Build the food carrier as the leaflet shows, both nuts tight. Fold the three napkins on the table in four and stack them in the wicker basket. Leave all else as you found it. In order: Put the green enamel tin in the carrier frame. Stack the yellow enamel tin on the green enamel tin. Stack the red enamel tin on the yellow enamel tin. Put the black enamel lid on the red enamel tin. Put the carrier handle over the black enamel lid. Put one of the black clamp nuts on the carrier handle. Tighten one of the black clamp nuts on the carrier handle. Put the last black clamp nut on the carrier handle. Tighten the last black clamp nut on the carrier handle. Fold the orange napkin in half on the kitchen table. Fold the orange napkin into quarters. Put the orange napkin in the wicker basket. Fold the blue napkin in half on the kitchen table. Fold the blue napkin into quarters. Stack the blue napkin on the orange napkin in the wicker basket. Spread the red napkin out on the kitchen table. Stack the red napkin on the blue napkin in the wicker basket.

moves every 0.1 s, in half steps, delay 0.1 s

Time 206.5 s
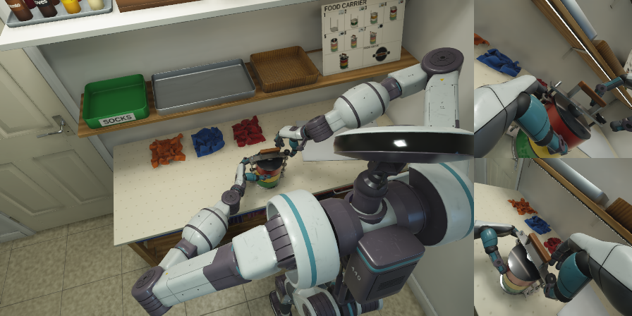C555 R550754440500600500435500576045t521525653i534590655m509590654e672656448 L521778432585526545547500412104t521503654i529377656m505379655e430741289

Lt501500500i500498499m500498500
Lt501502500i500496498m500496500
Lt501508499i500492497m500492500
Lt501515496i501482491m500489498
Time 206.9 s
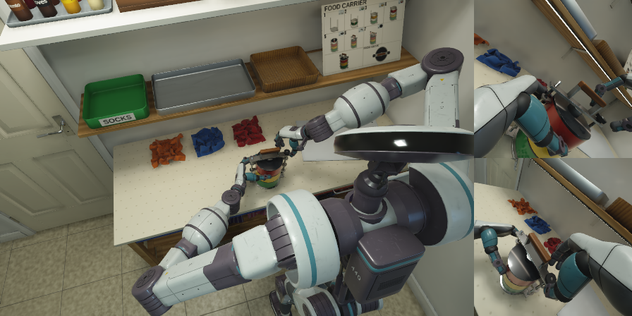C555 R550754440500600500435500576045t521525653i534590655m509590654e672656448 L521778432585526545547500412108t521505653i528377655m505377655e430741290

Lt500515494i502478487m500488495
Lt500513493i501485490m500488493
Lt502511494i501488492m501490493
Lt506508496i500495497
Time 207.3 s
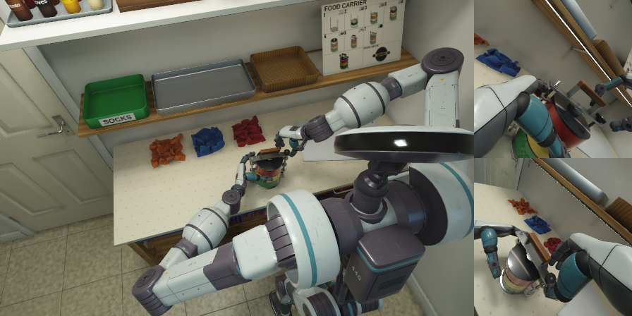C555 R550754440500600500435500576045t521525653i534590655m509590654e672656448 L521778432585526545547500412119t522519649i530360647m505365652e430741290

Lt499504498i500498499
Lt497501499i500501501
Lt499500499i500503502
Lt498499499i500503502m500499500
